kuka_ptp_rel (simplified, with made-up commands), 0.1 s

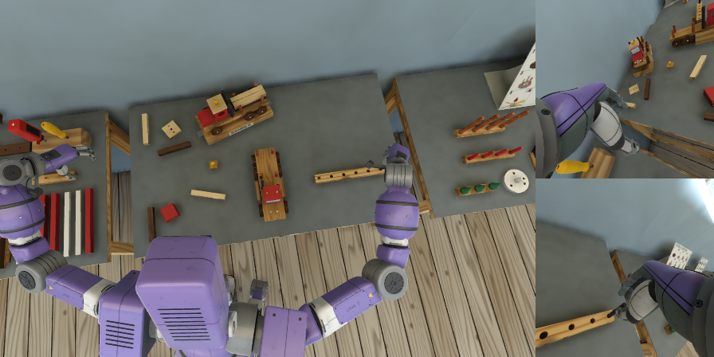R joints 98 60 -58 68 57 -65 30, 636 -489 160, 5 -1 -100, 92 -39 5, 21, tips 15 29 124, 24 65 125, 6 65 125, -10 40 66. L joints 50 78 9 80 95 -90 -35, 443 520 237, 0 0 -100, -88 48 0, 67, tips 15 -6 125, 24 -88 126, 6 -88 125, -10 -40 66. Torso joints 428. Base. Camera 253 -126 1181, 24 4 -97, 15 -99 0

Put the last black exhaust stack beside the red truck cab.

R: PTP_REL {A1 0.68, A2 -0.96, A3 -0.37, A4 -2.38, A5 -0.72, A6 0.21, A7 0.09}
R: GRIP(21.4)
L: PTP_REL {A1 0.15, A2 0.01, A3 -0.15, A4 -0.06, A5 0.01, A6 0.00, A7 -0.03}
L: GRIP(67.9)
